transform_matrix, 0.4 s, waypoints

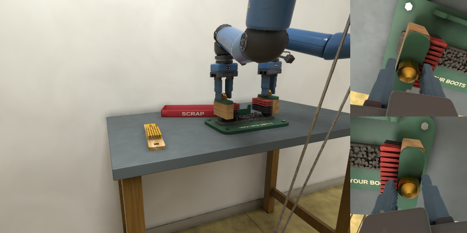R 471 -107 950, 0 0 -100, 29 -96 0, 37. L 473 106 949, 0 0 -100, 12 -99 0, 37. Base. Camera -257 553 1083, 92 -31 -25, -33 -94 -3
right matrix: 0.957 0.289 -0.004 0.471 0.289 -0.957 -0.004 -0.107 -0.005 0.003 -1.000 0.950; gripper: 0.037
left matrix: 0.993 0.116 0.002 0.473 0.116 -0.993 -0.003 0.106 0.001 0.003 -1.000 0.949; gripper: 0.037
base: 0.000 0.000 0.000

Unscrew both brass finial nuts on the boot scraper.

right matrix: 0.823 -0.569 0.002 0.471 -0.569 -0.823 -0.003 -0.107 0.003 0.001 -1.000 0.950
left matrix: 0.713 -0.701 0.000 0.473 -0.701 -0.713 0.005 0.107 -0.003 -0.004 -1.000 0.950
